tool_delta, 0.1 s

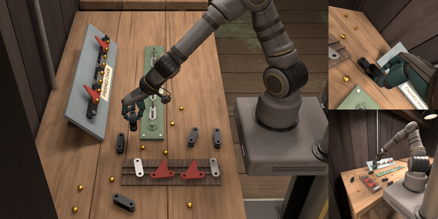R -96 887 939, -1 100 0, -100 -1 -9, 9, tips 13 25 104, 13 55 105, 5 38 53. Base. Camera 984, 0 67 74, 100 0 0

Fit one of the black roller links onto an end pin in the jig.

R460453504500500506491t501513496i502487496m500500500 B500500500
